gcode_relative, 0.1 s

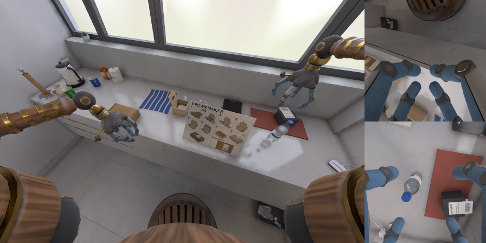R 676 -640 330, -8 2 -100, 56 -83 -7, 129, tips 0 -74 179, 74 0 179, 0 75 178, -75 0 179. L 479 289 223, -12 -49 -86, -55 76 -36, 30, tips 0 25 179, 25 0 179, 0 -25 179, -24 0 179. Base. Head 0 52. Camera 111 -1 828, 62 0 -79, 0 -100 0

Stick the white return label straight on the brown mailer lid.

T1 G91 G1 X0.0 Y0.0 Z0.0 A0.0 B0.0 C0.0 S129.9
T2 G91 G1 X0.0 Y0.0 Z0.0 A0.0 B0.0 C0.0 S30.1
M100 (base) -1.2 -27.0 0.7
